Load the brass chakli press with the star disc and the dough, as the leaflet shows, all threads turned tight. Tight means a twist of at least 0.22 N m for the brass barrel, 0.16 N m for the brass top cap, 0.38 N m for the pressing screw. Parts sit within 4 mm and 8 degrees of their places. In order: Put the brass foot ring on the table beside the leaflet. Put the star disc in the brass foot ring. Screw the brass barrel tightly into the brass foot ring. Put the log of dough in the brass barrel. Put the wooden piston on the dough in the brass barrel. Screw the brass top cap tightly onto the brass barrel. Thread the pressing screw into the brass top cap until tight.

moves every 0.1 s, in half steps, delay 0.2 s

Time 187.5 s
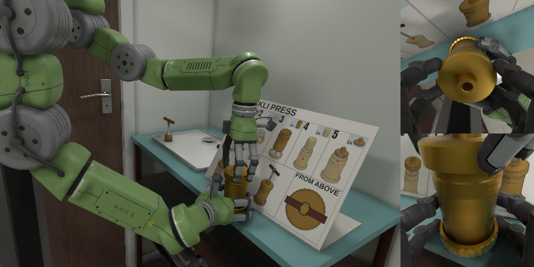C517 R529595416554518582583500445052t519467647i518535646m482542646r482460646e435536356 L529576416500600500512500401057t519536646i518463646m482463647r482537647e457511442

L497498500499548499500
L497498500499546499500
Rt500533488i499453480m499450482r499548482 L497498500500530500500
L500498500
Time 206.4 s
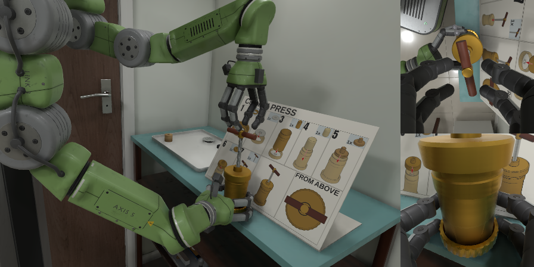C517 R529595416554518582583500445052t518468646i518535646m482542646r482461646e436536356 L529543416500600500573500568032t518524647i518476646m482476647r482524646e460503441

L497500500500388500500e500500500
L497498500500388500500e501502499
L497498500500388500500e500500500
L497498500500390500500e500500500
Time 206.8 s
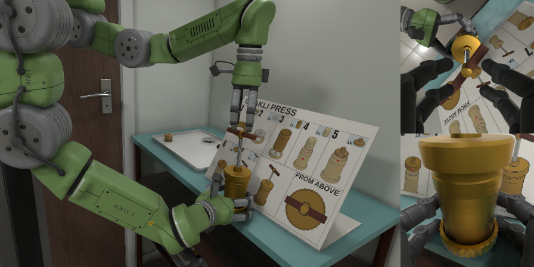C517 R529595416554518582583500445052t518468646i518535646m482542646r482461646e436536356 L529543416500600500501500600032t518524647i518476646m482476647r482524646e460503441

L497500500500388500500e500500500
L497500500499388499500e501502499
L497498500499390499500e500500500
L497498500500390500500e500498500
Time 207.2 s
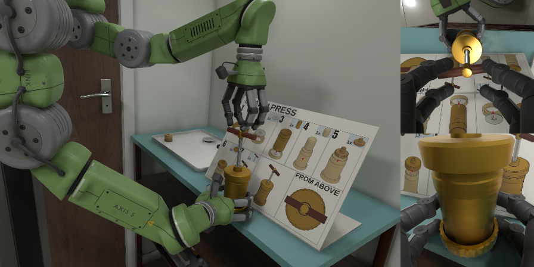C517 R529595416554518582583500445052t518468646i518535646m482542646r482461646e436536356 L529543416500600500429500570032t518524647i518476646m482476647r482524646e460503441

L499498501500388500500
L499500501500388500500e506512497
L499498501500388500500
L497500500500396500500
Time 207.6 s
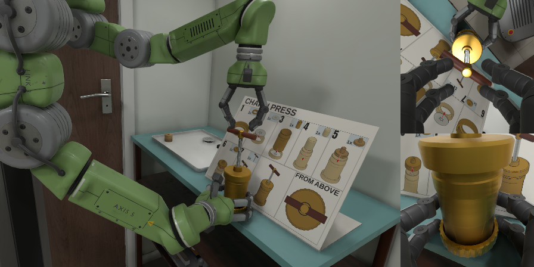C517 R529595416554518582583500445052t518468646i518535646m482542646r482461646e436536356 L529543417500600500400500497032t518524647i518476646m482476647r482524646e460504441

L499512499500426500500
L497524500500460500500
L497526500
L497520500
